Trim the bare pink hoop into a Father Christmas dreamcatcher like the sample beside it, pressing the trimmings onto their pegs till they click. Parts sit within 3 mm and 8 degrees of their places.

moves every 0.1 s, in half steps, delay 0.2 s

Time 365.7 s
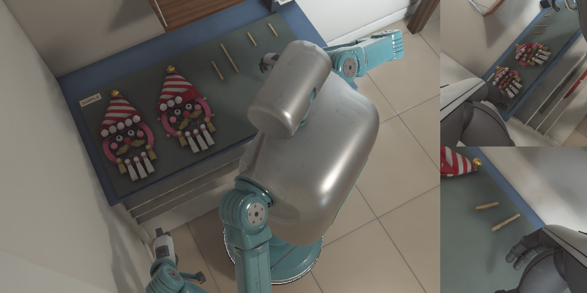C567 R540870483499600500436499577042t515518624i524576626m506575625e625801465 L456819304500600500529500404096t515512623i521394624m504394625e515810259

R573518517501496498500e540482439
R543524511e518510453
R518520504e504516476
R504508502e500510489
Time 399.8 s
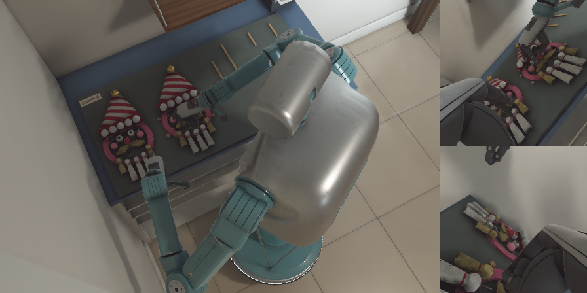C567 R455873433468595492408467479000t521544580i517548625m506543574e553816477 L442848373500600500529500404096t515512623i521394624m504394625e468821284

R485508469502516501500
R488512477502512501500
R494518489500506500500
R499526497
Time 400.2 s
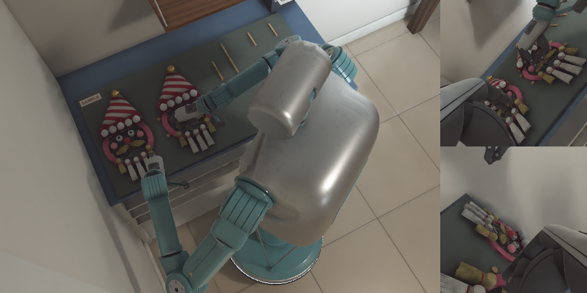C567 R453873430468595494407467485000t521544580i517548625m506543574e552821471 L442848373500600500529500404096t515512623i521394624m504394625e468821284

R503530499
R507532503
R511532505
R511532505
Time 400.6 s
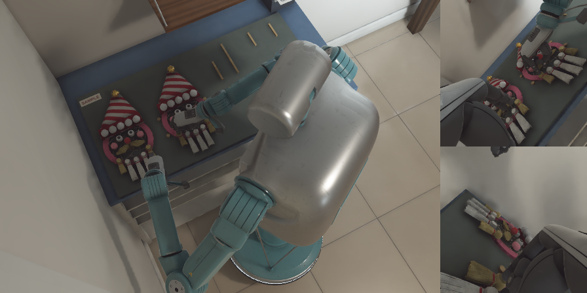C567 R451878427467594496406467489000t521544580i517548625m506543574e552825468 L442848373500600500529500404096t515512623i521394624m504394625e468821284

hold
R507532505502502495500
Ri500497499
hold
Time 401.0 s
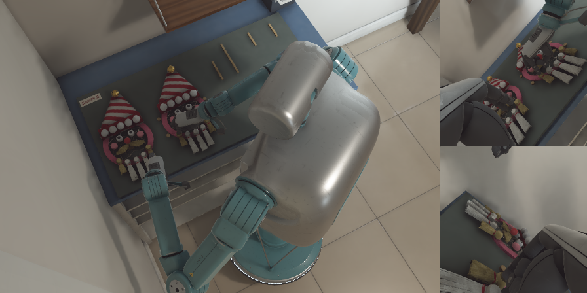C567 R452878427465594495407465488000t521544580i517550625m506543574e553825467 L442848373500600500529500404096t515512623i521394624m504394625e468821284

R503522503e492498503
R499504502i500496499
R499490502
R504482500
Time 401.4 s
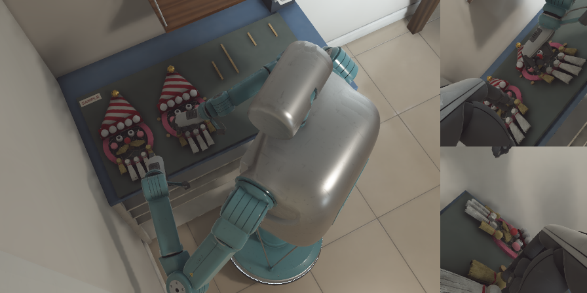C567 R452878427465594496407465489000t521544580i517549625m506543574e553825467 L442848373500600500529500404096t515512623i521394624m504394625e468821284

R519480497
R534484498i500501500
R536494498
R525504498
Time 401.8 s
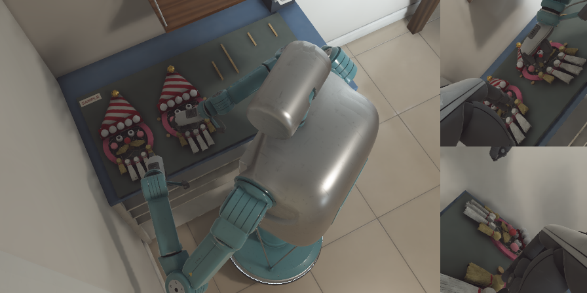C567 R454875427467594496406467489000t521544580i518545624m506543574e553824469 L442848373500600500529500404096t515512623i521394624m504394625e468821284

R516516498
R509528500
R507534503
R507532503
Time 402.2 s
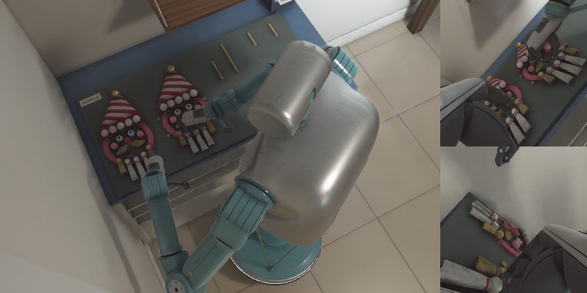C567 R459876427468595496406467489000t521544580i518545623m506543574e558825470 L442848373500600500529500404096t515512623i521394624m504394625e468821284

R509534504
R510534502i499502501
Ri499503501
hold
